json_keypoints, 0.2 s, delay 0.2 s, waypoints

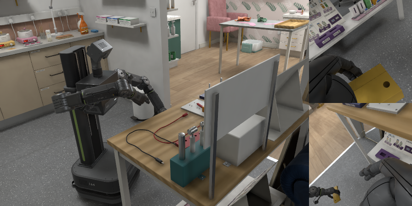R 416 -182 894, -40 77 -49, 87 16 -46, 81, tips 13 -9 104, 20 87 105, 5 87 105, -8 34 55, -18 33 50. L 374 303 321, -17 -20 -97, -72 69 -1, 50, tips 12 -6 105, 20 -68 105, 5 -69 105, -8 -36 47, -18 -35 43. Base. Camera 958 -1411 1495, -31 85 -43, 95 32 -6
{"right": {"points": [464.3, -275.1, 952.7, 372.4, -190.3, 916.6, 460.4, -174.3, 870.5], "thumb": [12.8, -8.6, 103.7], "index": [19.7, 86.7, 105.1], "middle": [5.2, 87.5, 105.2], "ring": [-8.3, 33.6, 55.3], "little": [-18.3, 33.0, 50.3]}, "left": {"points": [394.5, 326.8, 437.2, 348.8, 327.5, 320.9, 398.9, 279.1, 321.8], "thumb": [12.1, -6.2, 104.9], "index": [19.6, -68.4, 105.3], "middle": [4.9, -68.5, 105.4], "ring": [-8.1, -35.6, 47.0], "little": [-18.4, -34.8, 42.8]}, "base": [0.0, 0.0, 0.000]}

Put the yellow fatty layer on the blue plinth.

{"right": {"points": [464.4, -275.0, 1000.6, 372.6, -190.2, 964.4, 460.6, -174.2, 918.4], "thumb": [12.6, -9.6, 104.2], "index": [19.7, 86.8, 105.4], "middle": [5.2, 87.6, 105.3], "ring": [-8.6, 34.3, 55.4], "little": [-18.2, 33.0, 50.2]}, "left": {"points": [395.3, 326.9, 485.2, 354.8, 322.6, 369.0, 394.5, 284.2, 369.7], "thumb": [13.8, -45.2, 94.9], "index": [17.8, -48.8, 101.6], "middle": [4.5, -47.7, 99.4], "ring": [-8.2, -35.4, 46.9], "little": [-18.2, -34.8, 42.7]}, "base": [0.1, 0.0, 0.000]}
